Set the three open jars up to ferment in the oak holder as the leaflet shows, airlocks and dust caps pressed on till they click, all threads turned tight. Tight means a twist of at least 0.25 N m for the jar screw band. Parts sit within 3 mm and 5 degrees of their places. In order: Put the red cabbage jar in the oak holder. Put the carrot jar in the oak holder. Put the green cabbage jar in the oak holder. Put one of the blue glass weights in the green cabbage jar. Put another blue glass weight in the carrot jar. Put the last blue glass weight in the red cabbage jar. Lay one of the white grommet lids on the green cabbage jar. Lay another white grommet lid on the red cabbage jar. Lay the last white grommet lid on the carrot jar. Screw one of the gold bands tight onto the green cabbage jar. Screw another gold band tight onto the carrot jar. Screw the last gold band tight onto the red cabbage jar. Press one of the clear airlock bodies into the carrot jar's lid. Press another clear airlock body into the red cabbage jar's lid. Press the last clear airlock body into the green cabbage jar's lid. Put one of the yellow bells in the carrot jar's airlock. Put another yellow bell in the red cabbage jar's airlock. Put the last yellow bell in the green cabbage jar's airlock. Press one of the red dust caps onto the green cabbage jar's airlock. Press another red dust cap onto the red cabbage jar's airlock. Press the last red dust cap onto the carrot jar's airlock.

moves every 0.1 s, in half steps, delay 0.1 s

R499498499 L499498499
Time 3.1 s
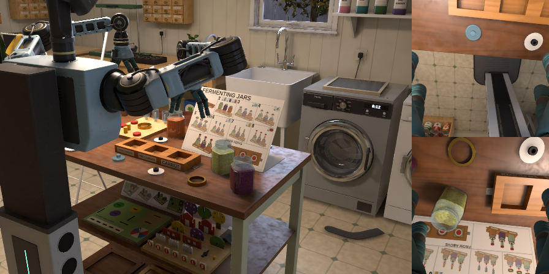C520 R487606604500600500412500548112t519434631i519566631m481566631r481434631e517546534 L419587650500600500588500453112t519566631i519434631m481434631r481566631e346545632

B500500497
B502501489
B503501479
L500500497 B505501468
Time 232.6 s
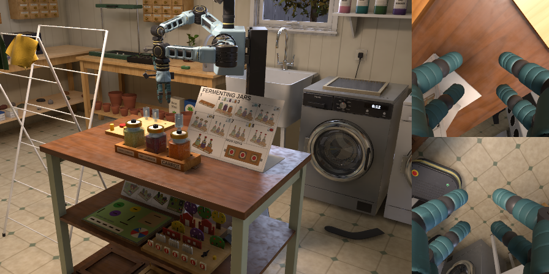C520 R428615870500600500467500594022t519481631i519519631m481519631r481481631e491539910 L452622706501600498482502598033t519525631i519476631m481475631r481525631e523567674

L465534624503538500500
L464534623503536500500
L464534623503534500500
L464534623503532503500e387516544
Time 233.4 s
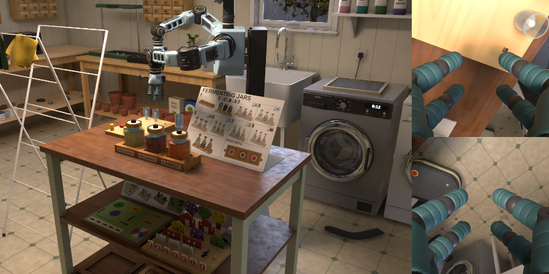C520 R428615871500600500467500594022t519481631i519519631m481519631r481481631e491539910 L438634749501600499522501598033t519525631i519476631m481475631r481525631e484572685

L475524586503508503500
L481520566501504501500
L485516551
L493510532
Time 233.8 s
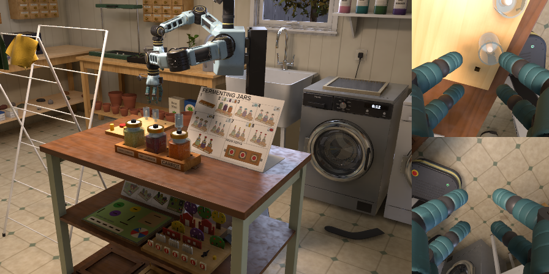C520 R428615871500600500467500594022t519481631i519519631m481519631r481481631e491539910 L434638764501600499527501596033t519525631i519476631m481475631r481525631e472576696

hold
hold
hold
hold
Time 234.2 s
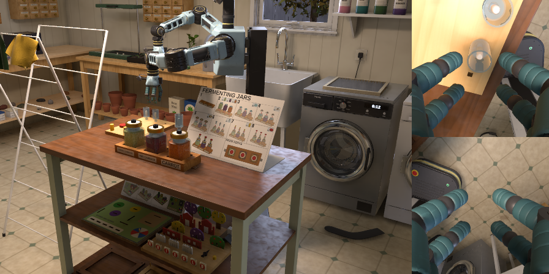C520 R428615871500600500467500594022t519481631i519519631m481519631r481481631e491539910 L433639767500600499527500596033t519525631i519476631m481475631r481525631e469576700

hold
hold
L503500497
L501500496
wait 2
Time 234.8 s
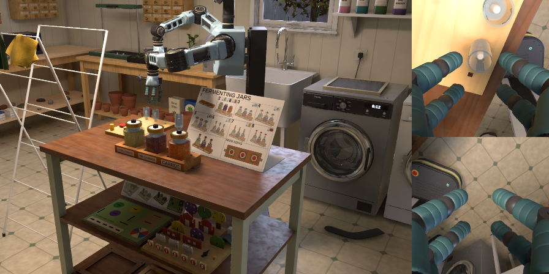C520 R428615871500600500467500594022t519481631i519519631m481519631r481481631e491539910 L433639766500600500527500596033t519525631i519476631m481475631r481525631e469577699

hold
L504510499
L506522497
L507542496
